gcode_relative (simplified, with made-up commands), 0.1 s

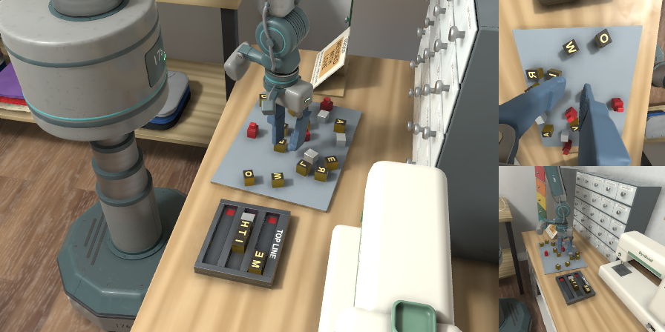R 460 -210 832, 0 -1 -100, -83 55 -1, 28. Camera 489 -1059 1581, -8 71 -70, 100 9 -2

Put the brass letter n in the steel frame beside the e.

G91 G1 X3.7 Y26.4 Z0.1 A-0.3 B-0.3 C-2.6 S28.1
